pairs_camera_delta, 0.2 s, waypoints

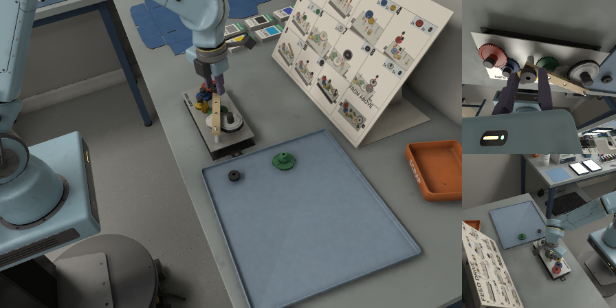R -28 -153 837, 13 67 73, 67 48 -56, 33. Base. Camera 589, -12 -67 -73

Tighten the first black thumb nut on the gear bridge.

position x=+5 y=-5 z=+4 rotation rx=-3.7 ry=-20.0 rz=-21.6 | base forward=+0 left=+0 turn_left=+0.0
